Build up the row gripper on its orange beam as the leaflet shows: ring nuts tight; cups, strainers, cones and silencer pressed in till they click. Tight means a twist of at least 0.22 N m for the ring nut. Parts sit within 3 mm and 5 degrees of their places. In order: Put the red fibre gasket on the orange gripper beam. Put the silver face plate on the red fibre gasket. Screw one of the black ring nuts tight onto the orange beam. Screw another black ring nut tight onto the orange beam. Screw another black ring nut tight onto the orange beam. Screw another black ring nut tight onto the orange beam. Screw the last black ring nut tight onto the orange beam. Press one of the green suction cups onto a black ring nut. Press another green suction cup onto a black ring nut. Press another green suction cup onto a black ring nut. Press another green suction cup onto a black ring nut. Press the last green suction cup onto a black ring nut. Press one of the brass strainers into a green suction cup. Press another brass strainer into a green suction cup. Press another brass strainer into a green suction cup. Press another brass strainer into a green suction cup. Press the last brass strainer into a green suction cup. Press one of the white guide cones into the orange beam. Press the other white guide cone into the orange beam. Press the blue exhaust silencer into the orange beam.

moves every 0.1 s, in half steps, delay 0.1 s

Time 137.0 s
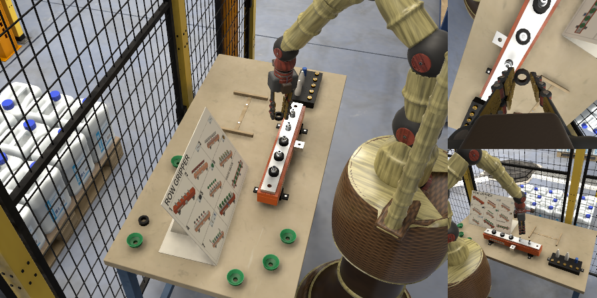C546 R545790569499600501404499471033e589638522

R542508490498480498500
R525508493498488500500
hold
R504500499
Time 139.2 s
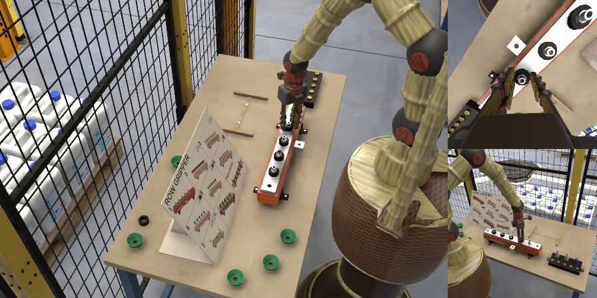C546 R553801567500600500410500456033e589642525

R502506498500584502500
R502506498498604502500
R504504499498612502500
R504504499498614502500
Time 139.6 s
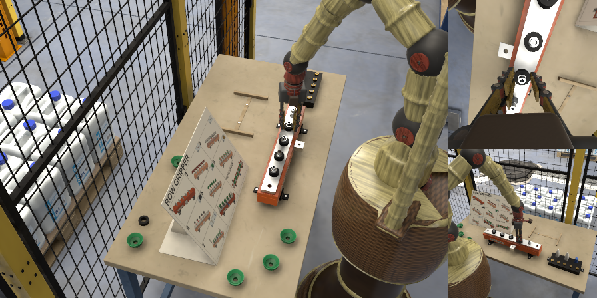C546 R552801567500600501400500509033e589642526

R504504499500614502500
R504504499500614502500
R505504497498612502500
R505504497498612502500
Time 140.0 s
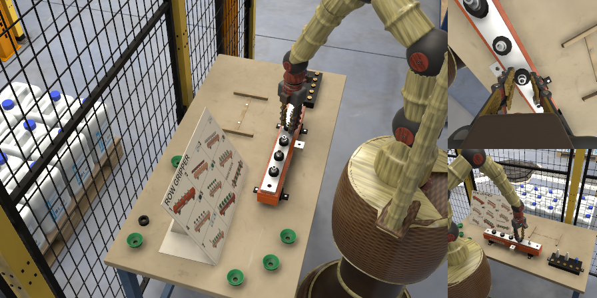C546 R552801567500600501438500578033e589642526

R505504497498614502500
R505504497498614502500
R505504497498614502500
R503504494498614502500
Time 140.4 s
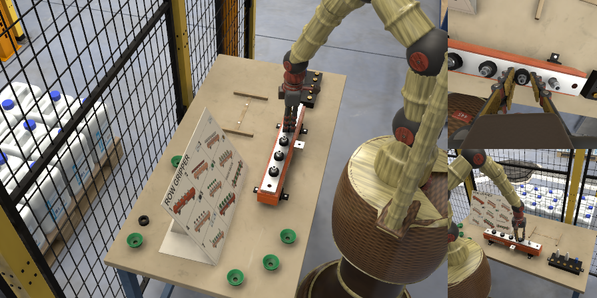C546 R552801567500600500504500600033e589642526

R503504494498614502500
R503504494498614502500
R503504494498614502500
R503504494498614502500
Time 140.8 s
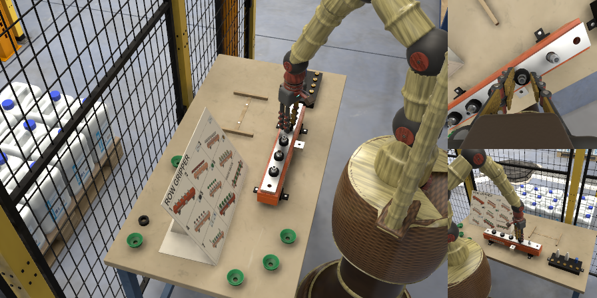C546 R553801567500600501582499557033e589642526

R503504494497614504500
R501504496497614504500
R501504496499614504500
R501504496500612502500
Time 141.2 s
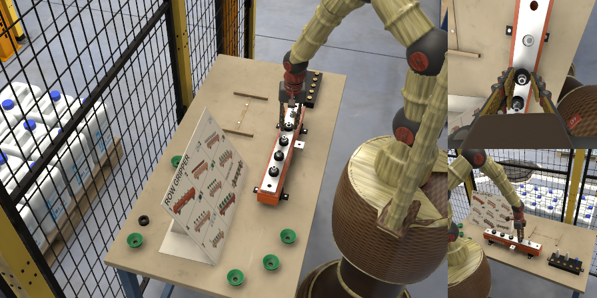C546 R553801567501600500598500479033e589642526

R501504496500612502500
R501504496499614504500
R501504496499614504500
R500504498500614502500
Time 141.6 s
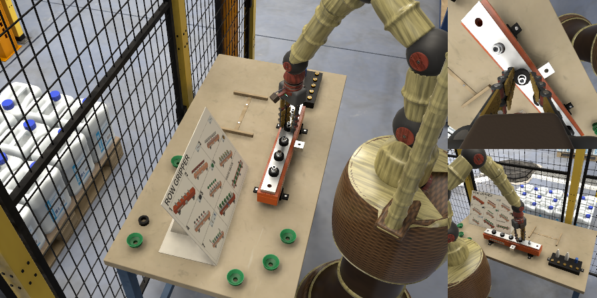C546 R553801567501600500552500415033e588642526

R500504498500614502500
R500504498500610502500
R500504498500596502500
R502504498500574502500
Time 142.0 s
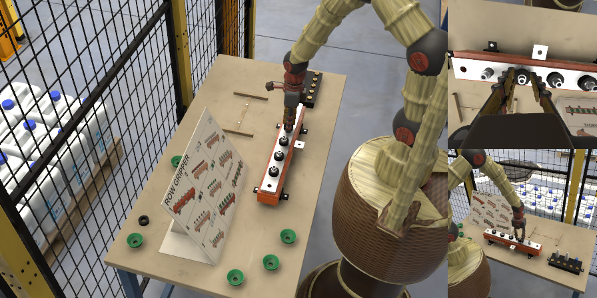C546 R553801567500600500474500403033e589642526

R502504498500544502500
hold
hold
hold
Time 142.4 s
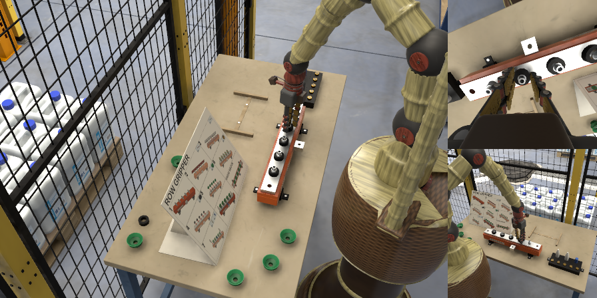C546 R553801567500600500443500418033e589642526

R502504498500500500511
hold
hold
hold
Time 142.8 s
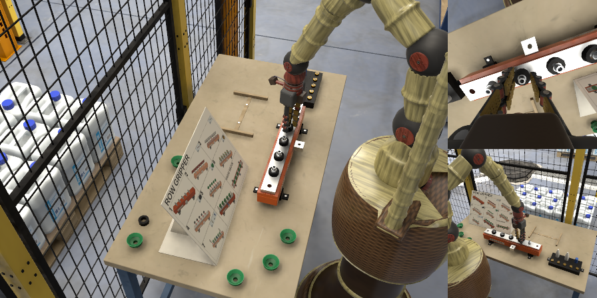C546 R553802567500600500443500418035e589642526

hold
hold
R502496498500486500500
R502496500500460500500
